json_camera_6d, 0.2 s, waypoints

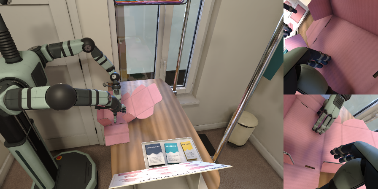R -139 130 988, -2 82 57, 27 -54 79, 81, tips 13 -10 103, 18 89 104, 3 90 105, -10 90 102. L -182 76 1199, 1 81 59, -21 -58 79, 81, tips 13 7 103, 17 -88 105, 4 -89 105, -11 -90 102. Base. Camera 1661, 1 -80 -60
{"right": {"position": [-0.139, 0.130, 0.988], "rotation": [-0.962, -0.168, 0.214, 0.272, -0.545, 0.793], "gripper": 0.081, "thumb": [0.013, -0.010, 0.103], "index": [0.018, 0.089, 0.104], "middle": [0.003, 0.090, 0.105], "ring": [-0.010, 0.090, 0.102]}, "left": {"position": [-0.182, 0.076, 1.199], "rotation": [-0.979, 0.129, -0.161, -0.206, -0.575, 0.792], "gripper": 0.081, "thumb": [0.013, 0.007, 0.103], "index": [0.017, -0.088, 0.105], "middle": [0.004, -0.089, 0.105], "ring": [-0.011, -0.090, 0.102]}, "base": [0.000, 0.000, 0.000]}

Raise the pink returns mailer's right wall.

{"right": {"position": [-0.151, 0.125, 0.975], "rotation": [-0.971, -0.151, 0.184, 0.237, -0.528, 0.816], "gripper": 0.081, "thumb": [0.013, -0.011, 0.104], "index": [0.018, 0.089, 0.105], "middle": [0.003, 0.090, 0.105], "ring": [-0.011, 0.090, 0.102]}, "left": {"position": [-0.182, 0.081, 1.206], "rotation": [-0.975, 0.132, -0.176, -0.220, -0.591, 0.776], "gripper": 0.080, "thumb": [0.015, 0.006, 0.104], "index": [0.018, -0.089, 0.105], "middle": [-0.001, -0.086, 0.106], "ring": [-0.011, -0.090, 0.102]}, "base": [0.000, 0.000, 0.000]}
